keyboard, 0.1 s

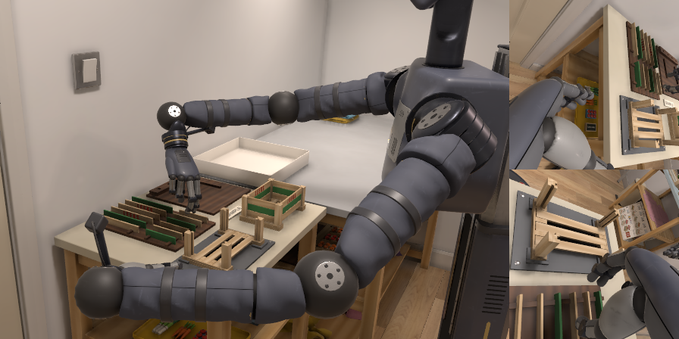R -150 520 1181, -9 100 -1, 49 3 -87, 48, tips 15 18 124, 24 80 126, 6 82 125, -10 40 66, -22 39 59. L -163 498 811, 59 26 77, 77 -49 -42, 96, tips 15 12 123, 21 -106 124, 4 -106 125, -13 -107 122, -28 -104 102. Camera 609, 1 34 94, 100 -4 0

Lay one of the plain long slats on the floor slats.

R> a17 f2 w1 k1 e6 j1 x19 thumb 0 2 0 index 0 -3 0 middle 0 -3 0
